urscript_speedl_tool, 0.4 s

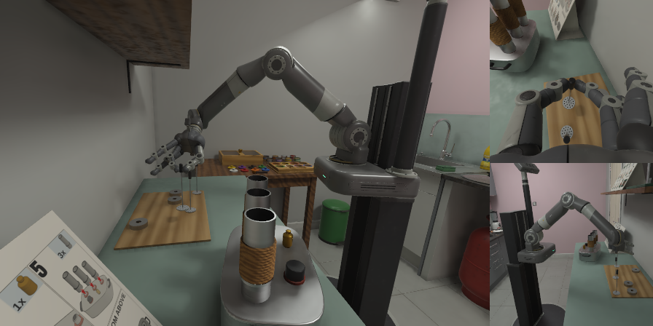R -209 209 754, -4 54 -84, -100 0 4, 7, tips 0 -16 175, 30 102 173, 0 14 177, -30 103 173. Base. Camera 419, 1 24 97, 100 -4 0

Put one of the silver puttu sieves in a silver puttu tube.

speedl(in_tool([0.015, 0.000, -0.010, 0.00, 0.00, 0.00]), a=5)
rq_move(255)
set_thumb([0.000, 0.000, 0.000])
set_index([0.000, 0.000, 0.000])
set_middle([0.000, 0.000, 0.000])
set_ring([0.000, -0.003, 0.001])
set_base([0.000, 0.000, 0.000])
